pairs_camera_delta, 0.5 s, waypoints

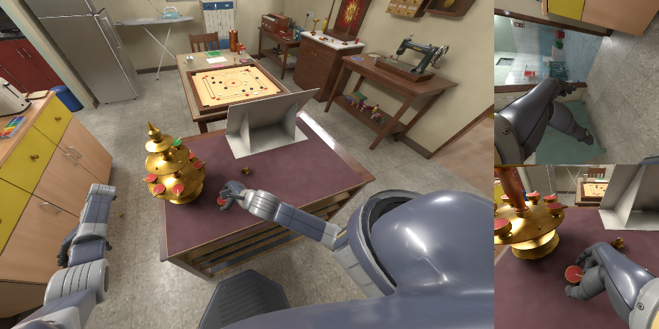R -93 137 639, -57 56 60, -8 -76 64, 34, tips 15 13 125, 15 80 125, 6 44 74, -10 40 66, -21 39 59. L -576 328 606, 21 96 20, 94 -25 22, 96, tips 15 12 123, 21 -106 124, 4 -106 125, -13 -107 122, -28 -104 102. Base. Head -20 50. Camera 1438, 0 -64 -77

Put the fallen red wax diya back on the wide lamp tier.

R: position x=+0 y=+0 z=+0 rotation rx=+0.1 ry=+0.0 rz=-0.4 grip=-13 thumb thumb_x=+0 thumb_y=+8 thumb_z=+0 index index_x=+0 index_y=-9 index_z=+0 middle middle_x=+0 middle_y=+0 middle_z=+0 ring ring_x=+0 ring_y=+0 ring_z=+0 little little_x=+0 little_y=+0 little_z=+0 | L: position x=+0 y=+0 z=+0 | base forward=+0 left=+0 turn_left=+0.0 | head pan=+0.1 tilt=+0.0
